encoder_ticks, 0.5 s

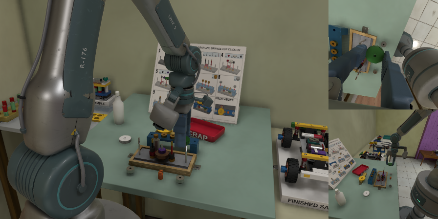R joints 41 13 127 0 41 -109, 334 -261 142, -1 0 -100, -93 36 1, 42. Torso joints 317. Base. Camera -412 -162 579, 91 -6 -40, -7 -100 0
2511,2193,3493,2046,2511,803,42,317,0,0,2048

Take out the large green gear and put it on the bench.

2594,2246,3565,2030,2389,734,35,317,0,0,2048
